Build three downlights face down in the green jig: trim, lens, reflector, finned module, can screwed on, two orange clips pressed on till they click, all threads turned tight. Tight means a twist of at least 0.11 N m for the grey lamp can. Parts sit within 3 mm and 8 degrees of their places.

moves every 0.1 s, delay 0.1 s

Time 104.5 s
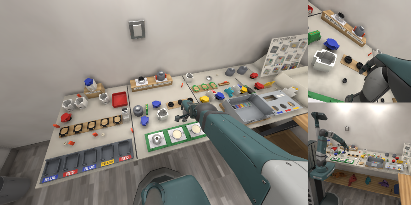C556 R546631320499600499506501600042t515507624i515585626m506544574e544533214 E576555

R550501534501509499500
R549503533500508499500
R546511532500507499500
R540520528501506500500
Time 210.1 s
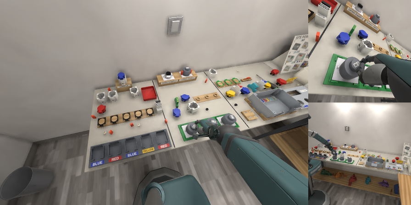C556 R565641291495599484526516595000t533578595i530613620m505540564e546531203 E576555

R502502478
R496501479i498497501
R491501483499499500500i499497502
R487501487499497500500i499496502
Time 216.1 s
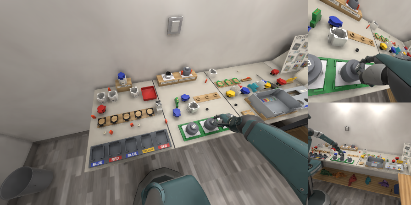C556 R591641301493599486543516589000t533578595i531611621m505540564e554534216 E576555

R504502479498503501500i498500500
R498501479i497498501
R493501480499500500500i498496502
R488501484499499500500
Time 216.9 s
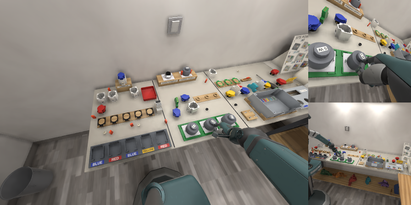C556 R585641290493599486543516589000t533578595i526611621m505540564e549532207 E576555

R486502515498495501500
R491502519498496501500i503496501
R496503521
R503504521i503500500
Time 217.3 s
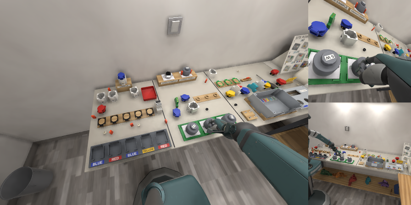C556 R581641296494599485538516591000t533578595i527606623m505540564e549532209 E576555

R508503518i503501499
R513503514499501500500i502502499
R516504510499502500500i502504499
R518503503499503500500i500503499
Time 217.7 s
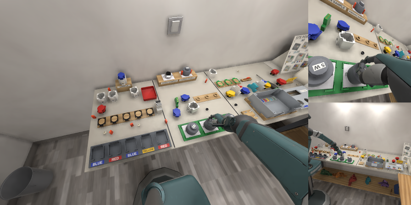C556 R585641303494599485539516591000t533578595i530605622m505540564e552534215 E576555

R519503497498504501500i500504499
R517503491498505501500i499505498
R515503485499505501500i499504499
R510502481499504500500i498502499
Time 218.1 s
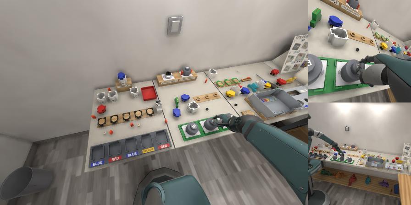C556 R591641301492599485544516588000t533578595i531611621m505540564e554534217 E576555

R505501480i497500500
R502497486
R502491493i498499501
R502479498i499497501
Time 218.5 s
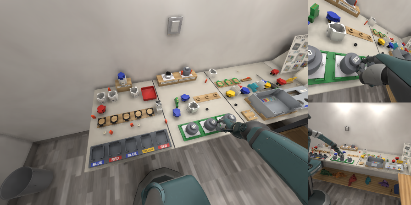C556 R592640295492599485546517587000t533578595i529612620m505540564e553533213 E576555

R501471499i500498501
R501478500
R501491500
hold
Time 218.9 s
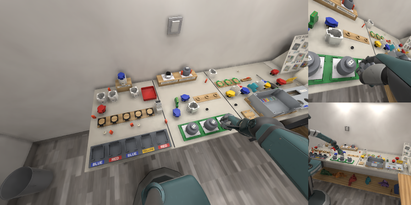C556 R593632295492598485546517587000t533578595i528610621m505540564e550532208 E576555

hold
R498500509500499500500
R496502518500498500500
R496513518500497500500
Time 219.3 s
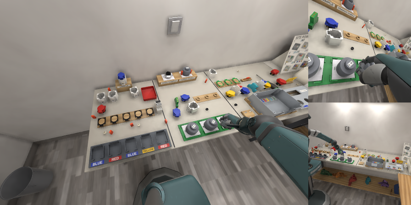C556 R592632297492599485545517587000t533578595i528610621m505540564e551532209 E576555

R497522512
R498524506
R499519502
R502511494500501500500
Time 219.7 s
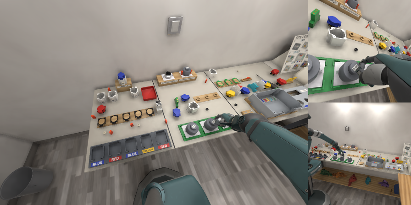C556 R591640302492598484543518588000t533578595i528610621m505540564e553534216 E576555

R505504487500502500500
R505502483500503500500i500498501
R502501482
R500497487i499496502
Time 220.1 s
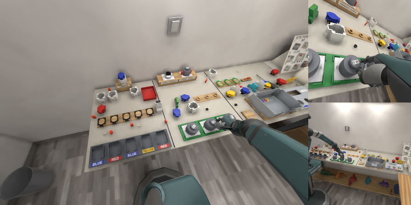C556 R592641296492599486546516587000t533578595i529613620m505540564e553533213 E576555

R501491494i499495502
R501479499499501501500
R501472499i500500499
R500478499500500500500
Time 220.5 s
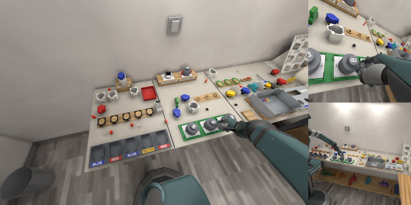C556 R592636295492598485547517587000t533578595i528608622m505540564e552533210 E576555

R500491500i500502499
hold
hold
R510500504500502500500
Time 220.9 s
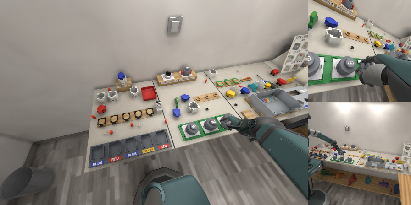C556 R592632295492598485546517587000t533578595i529610621m505540564e550532208 E576555

R521500510500503500500
R532500516500504500500
R539500519500505500500
R545500521500506500500
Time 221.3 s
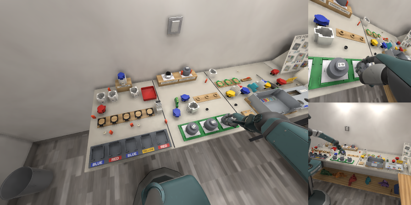C556 R602632300491598485550518585000t533578595i528610621m505540564e554533213 E576555

R547502522500506500500
R539510518500505500500
R528518512
R514521505501501499500
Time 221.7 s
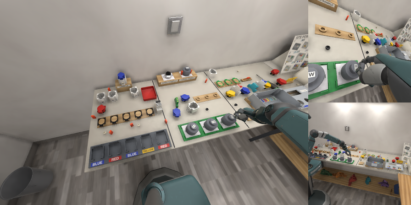C556 R618634308489598485557518580000t533578595i528610621m505540564e563539224 E576555

R506519500501501499500
R502511491
R502505485500502500500
R499502480500502500500
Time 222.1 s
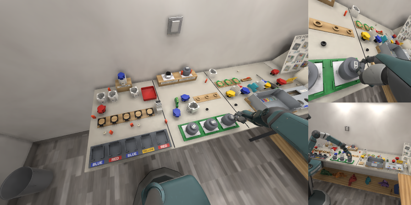C556 R621640307490599486558517580000t533578595i529612620m505540564e567541227 E576555

R494502479
R489502481i500497502
R485502485i500496502
R482501491499498501500i500495502
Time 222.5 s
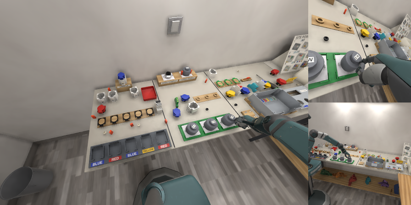C556 R617640300490599487559516579000t533578595i528614620m505540564e563538221 E576555

R481501497499497501500
R482502504498496501500i501495502
R483502510498495501500i502495502
R487502515499495501500
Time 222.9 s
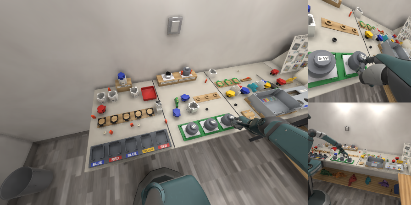C556 R612640300491599487556516581000t533578595i527610622m505540564e561537220 E576555

R491503518499496501500
R498503520
R503504521498498501500i502500500
R509504518
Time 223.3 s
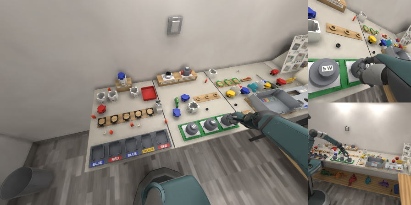C556 R610640307491599487553516583000t533578595i529605623m505540564e561538223 E576555

R513504514499500501500
R516504509499502501500i501502499
R518504503499503501500
R518504496498503501500i499503499
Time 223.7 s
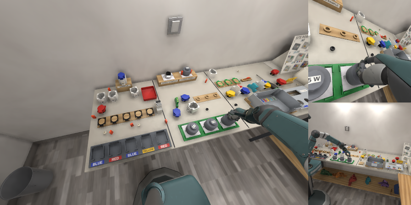C556 R615640312491599487554516583000t533578595i530605623m505540564e565540228 E576555

R517503490498503501500i499505498
R514503485499504501500i499505498
R510503481499504501500i498504498
R504502479i498503499
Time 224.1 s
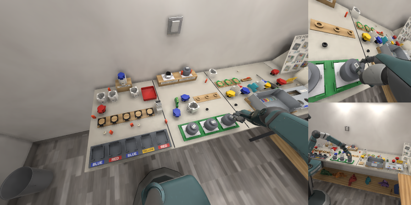C556 R620641308490599487558516580000t533578595i531610621m505540564e567541228 E576555

R498502479499502501500
R493502480i498501500
R488501483499500500500
R484501489499498500500i499498501
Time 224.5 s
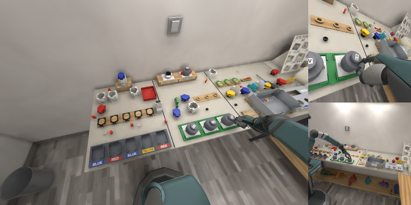C556 R618641300490599487560516579000t533578595i528616619m505540564e564538222 E576555

R482501495499497501500i500496502
R482501501499496501500
R483501507499496501500i502495502
R486502514499495501500i502494502
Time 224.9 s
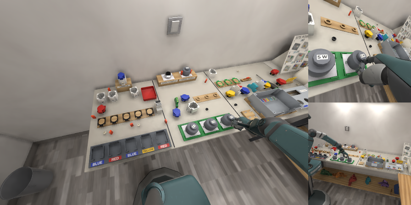C556 R612641299490599487557516581000t533578595i526613620m505540564e561537220 E576555

R490502519499495501500i502495502
R496503521i503498501
R501504521499498501500i504501500
R508504519
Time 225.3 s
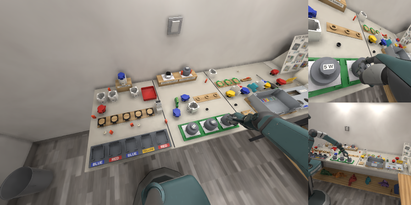C556 R609641306491599487553516583000t533578595i528606623m505540564e561538223 E576555

R512504516i502502499
R516503512498501501500i502502499
R519503506498502501500i501503499
R519504500499503501500i501504498
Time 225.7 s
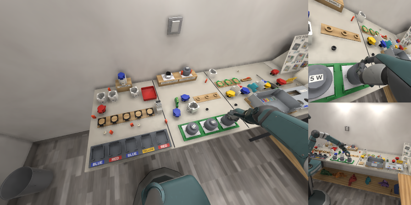C556 R614641312491599486554516583000t533578595i530606623m505540564e564540228 E576555

R518504493499504501500i500505498
R515503488499504501500
R512503483499503501500i499503499
R507503480499503500500i498502500
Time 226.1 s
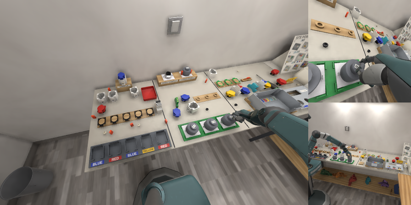C556 R620641309490599487557516580000t533578595i531611621m505540564e567541228 E576555

R502501479
R501497486499502501500i497499501
R501491493499501501500
R502480498i499497501
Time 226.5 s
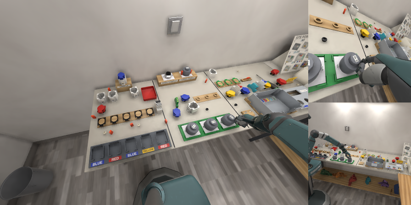C556 R620640303490599487560517578000t533578595i529612621m505540564e565539224 E576555

R501471499
R501477500
hold
hold
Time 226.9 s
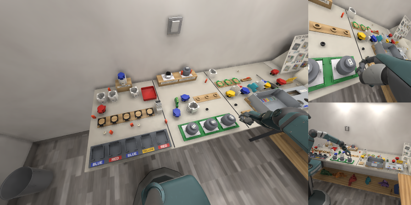C556 R620632303490599486560517578000t533578595i528610621m505540564e563537221 E576555

hold
R500500509502499498500
R501501519505498496500
R501503529507497495500
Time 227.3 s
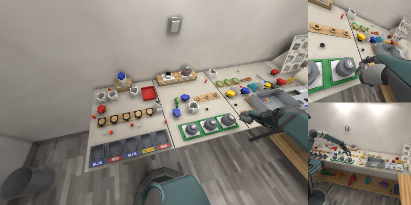C556 R621632305491599488559515579000t533578595i528610621m505540564e563538222 E576555

R501505533508496494500
R500505530508496494500
R500504522506498496500
R499502512503499498500
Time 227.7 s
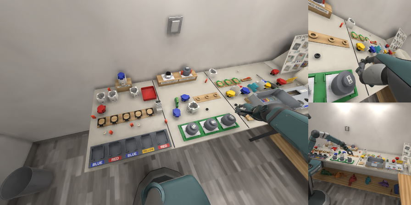C556 R621634317499600498556502583000t533578595i528610621m505540564e565540226 E576555

hold
hold
R500499499
hold
hold
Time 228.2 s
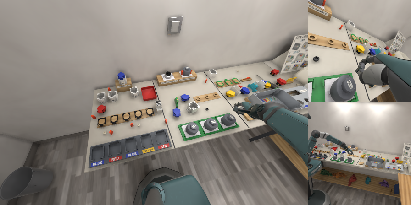C556 R621634319500600500555500583000t533578595i528610621m505540564e565541228 E576555

R500500500t500498502
Rt499484516i496499501m500500501
Rt494457530i491497502m500501505
Rt488426528i490496502m501500506
Rt486427514i492496502m501502508
Rt487448500i495498501m501503506
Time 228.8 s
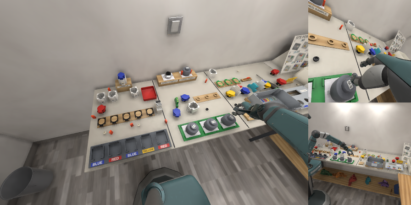C556 R621634319500600500555500583019t528540623i521608623m506541568e565541228 E576555

Rt492475495m500503504
Rt496490497
hold
R499504500499497498500t500508501i500489501
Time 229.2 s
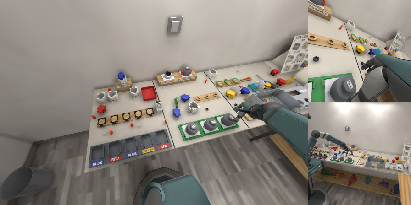C556 R621634319500600500555500583070t515489623i516605624m506544574e565541228 E576555

R498512501497490494500i499490501
R497519502495485491500t500508501i500493501
R497522502495484490500t500502500
R497521501496484490500t500506501i500495501m500500499
